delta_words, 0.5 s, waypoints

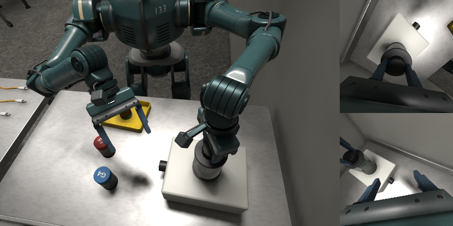R -128 428 230, 32 78 -53, -85 0 -52, 91. L 82 457 206, 1 100 -1, -27 1 96, 48. Base. Camera 711, -5 81 58, 100 6 0

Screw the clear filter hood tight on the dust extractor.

R right 1 L right 4 away 1 tipaway 1 cw 68 tipleft 1 close 10 B500500500
